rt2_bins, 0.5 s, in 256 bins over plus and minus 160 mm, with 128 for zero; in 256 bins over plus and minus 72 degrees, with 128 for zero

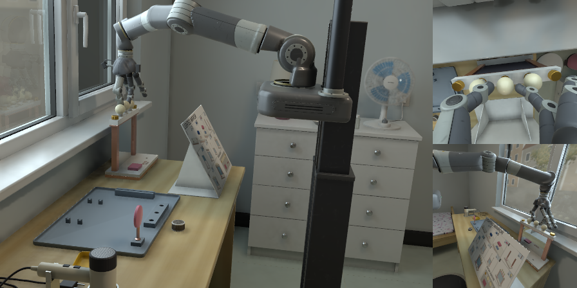R 725 -281 287, 0 0 -100, -16 -99 0, 43, tips 0 -34 176, 30 121 160, 0 32 178, -30 125 157. Base. Camera 86 1724 653, 12 -96 -25, -99 -14 5

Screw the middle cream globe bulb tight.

0 128 128 128 128 128 224 183 128 128 128 128 130 126 128 128 128 128 128 128 128 128 128
